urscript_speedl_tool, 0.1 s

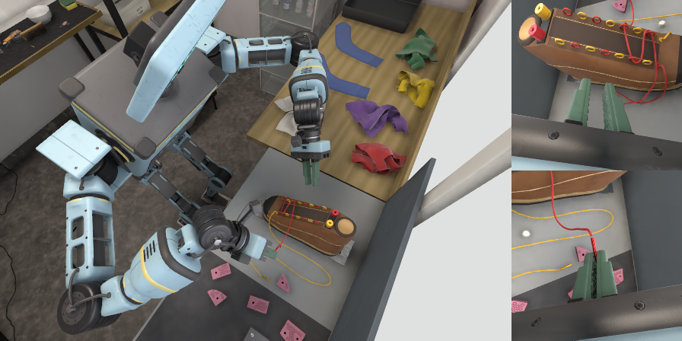R 10 698 147, 60 80 -10, 70 -58 -42, 3. L 141 713 361, 8 65 -76, -69 59 43, 17. Base. Camera 876, -4 87 49, 100 4 0

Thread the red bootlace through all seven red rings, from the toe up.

speedl(in_tool([0.220, -0.026, 0.084, 0.00, 0.00, 0.00]), a=5) # right
rq_move(255) # right
speedl(in_tool([0.000, 0.000, 0.000, 0.00, 0.00, 0.00]), a=5) # left
rq_move(216) # left
set_base([0.000, 0.000, 0.00])
